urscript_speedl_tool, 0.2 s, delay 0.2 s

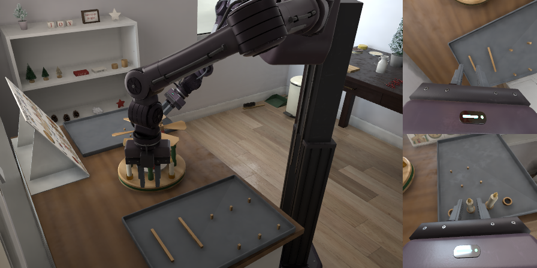R -172 696 1380, -69 64 -32, -42 0 91, 32. L -126 577 739, 0 100 0, 100 0 6, 28. Base. Camera 747, 1 50 87, 100 -2 0

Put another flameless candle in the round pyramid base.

speedl(in_tool([0.000, 0.000, 0.000, 0.00, 0.00, 0.00]), a=5) # right
rq_move(255) # right
speedl(in_tool([0.000, 0.000, 0.000, 0.00, 0.00, 0.00]), a=5) # left
rq_move(189) # left
set_base([0.000, 0.000, 0.00])
